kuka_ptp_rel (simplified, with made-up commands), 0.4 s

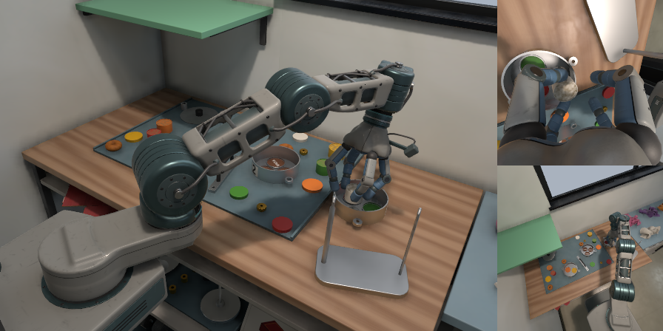R joints 28 5 60 42 -45 102 -111, 571 -291 89, -37 6 -93, -52 81 26, 59, tips 0 -42 157, 37 0 156, 0 36 156, -41 0 157. Torso joints 583. Base. Camera -223 -524 667, 70 46 -55, 56 -83 2

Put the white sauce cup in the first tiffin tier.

PTP_REL {A1 1.87, A2 -1.67, A3 7.14, A4 -5.02, A5 -8.72, A6 -1.33, A7 8.69}
GRIP(56.9)
